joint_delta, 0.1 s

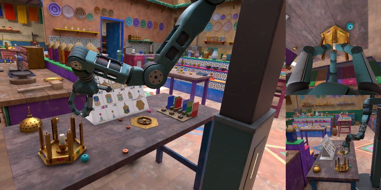R joints -58 25 84 -41 -111 -77, 379 341 178, 12 14 -98, -56 83 5, 15, tips 0 -16 151, 13 8 150, -13 8 150. Torso joints 799. Base. Camera -268 599 466, 70 -65 -29, -66 -75 6

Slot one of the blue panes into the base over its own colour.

R499433628494516529490t500506498i492496497m508495497 B500500500
